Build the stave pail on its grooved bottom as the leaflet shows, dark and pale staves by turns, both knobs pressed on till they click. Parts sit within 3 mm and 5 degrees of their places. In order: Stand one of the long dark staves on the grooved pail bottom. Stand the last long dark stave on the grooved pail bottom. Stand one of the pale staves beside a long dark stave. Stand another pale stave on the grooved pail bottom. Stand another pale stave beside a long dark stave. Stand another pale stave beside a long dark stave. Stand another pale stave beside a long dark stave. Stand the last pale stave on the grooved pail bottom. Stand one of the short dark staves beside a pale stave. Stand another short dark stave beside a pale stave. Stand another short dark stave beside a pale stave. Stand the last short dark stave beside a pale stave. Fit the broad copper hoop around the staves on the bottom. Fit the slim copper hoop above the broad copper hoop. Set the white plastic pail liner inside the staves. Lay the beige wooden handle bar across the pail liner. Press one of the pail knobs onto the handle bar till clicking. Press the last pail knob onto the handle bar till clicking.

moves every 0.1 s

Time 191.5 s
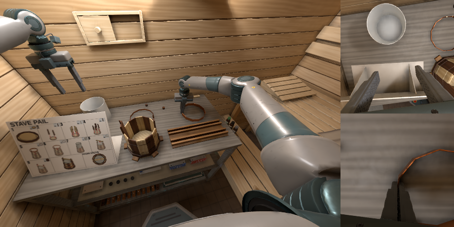C545 R525658416499600499600501506002e581565355 L383581372500600500597500524080e363530290

R490457492501505499500 L540516451502500500500e478509475
R482447486500509499500 L548519443e479508474
R475445482500512499500 L552521439502500500500
R470444480499515499500 L555523438
R468446479499517499500 L555524438501500500500
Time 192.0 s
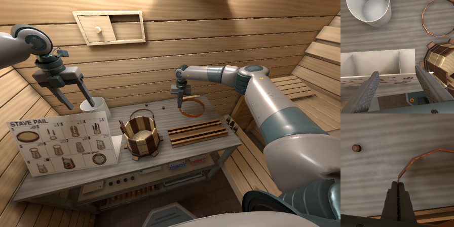C545 R517638412499600500600501493002e581554356 L401588351498600503597501524080e354533279

R466446479499518499500 L556525439
R466447478500519499500e479469502 L557526440501500499500e499505500
R466447478500520499500e476467502 L558527442
R465448477500521499500e475469501 L561528446501500499500
R464450476500522499500 L564529452
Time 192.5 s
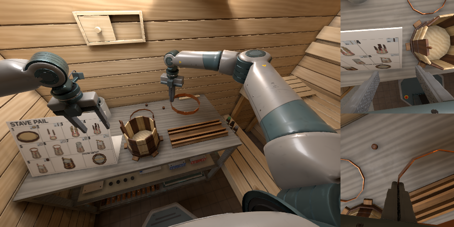C545 R503617403500600500594500465002e575541357 L425600327498600506597501525080e354535279

R462453476500523499500 L570529463501500500500
R461456475499525499500 L575529476
R460460473499526499500 L577528488
R458464470499528499500 L575525498500500499500
R456470468499529499500 L565520504
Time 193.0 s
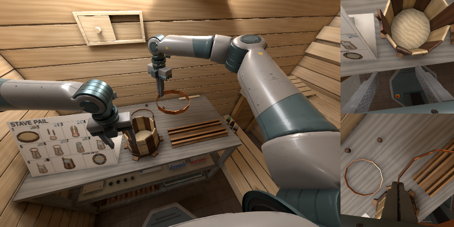C545 R486600393500600500574500433002e563530356 L454612318497600507597501525080e373539302

R454476466499529499500 L549514505
R452482465500530500500 L531509503
R450487464499530500500 L516504501
R451492466499528500500
R454496470499523499500
